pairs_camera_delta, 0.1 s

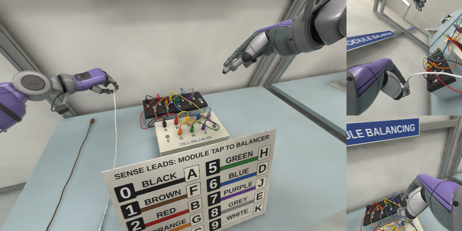R 150 -137 326, -60 38 70, 34 -67 66, 16, tips 15 25 124, 15 68 126, 6 44 74, -10 40 66. L -251 -111 502, 22 14 96, -72 69 7, 1, tips 15 -35 124, 16 -58 126, 7 -45 62, -10 -43 56. Base. Head 0 46. Camera 508, 0 -70 -72

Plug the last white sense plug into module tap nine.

R: position x=-16 y=+0 z=+1 rotation rx=+0.0 ry=-1.2 rz=-1.3 grip=+1 thumb thumb_x=+0 thumb_y=+0 thumb_z=+0 index index_x=+0 index_y=+0 index_z=+0 middle middle_x=+0 middle_y=+0 middle_z=+0 ring ring_x=+0 ring_y=+0 ring_z=+0 | L: position x=+11 y=-18 z=-34 rotation rx=-3.0 ry=+4.4 rz=-8.4 grip=-1 thumb thumb_x=+2 thumb_y=-17 thumb_z=-6 index index_x=+3 index_y=+18 index_z=-7 middle middle_x=+0 middle_y=+0 middle_z=+0 ring ring_x=+0 ring_y=+0 ring_z=+0
